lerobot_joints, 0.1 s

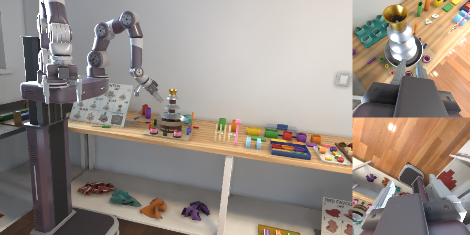R joints 46 -10 42 101 0 47 0, 277 -409 1136, 0 1 -100, -71 -70 0, 94. L joints 1 16 39 123 47 -42 -10, 402 300 1030, 47 49 -73, 64 -76 -10, 30. Torso joints 824. Base. Camera 896 -1207 1337, -24 94 -25, 96 26 6
{"right_j1.pos": 45.6, "right_j2.pos": -9.7, "right_j3.pos": 42.1, "right_j4.pos": 100.7, "right_j5.pos": 0.3, "right_j6.pos": 47.2, "right_j7.pos": -0.2, "right_grip.pos": 100, "left_j1.pos": 0.6, "left_j2.pos": 15.5, "left_j3.pos": 39.4, "left_j4.pos": 123.4, "left_j5.pos": 46.9, "left_j6.pos": -41.9, "left_j7.pos": -10.4, "left_grip.pos": 32, "t1.pos": 824.2, "forward.pos": 0.0, "left.pos": 0.0, "turn_left.pos": 0.0}

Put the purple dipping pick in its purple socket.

{"right_j1.pos": 45.6, "right_j2.pos": -9.8, "right_j3.pos": 42.1, "right_j4.pos": 100.7, "right_j5.pos": 0.3, "right_j6.pos": 47.1, "right_j7.pos": -0.2, "right_grip.pos": 100, "left_j1.pos": 12.9, "left_j2.pos": 11.3, "left_j3.pos": 43.4, "left_j4.pos": 127.3, "left_j5.pos": 27.5, "left_j6.pos": -38.1, "left_j7.pos": -9.8, "left_grip.pos": 32, "t1.pos": 824.1, "forward.pos": 0.0, "left.pos": -0.1, "turn_left.pos": 0.0}
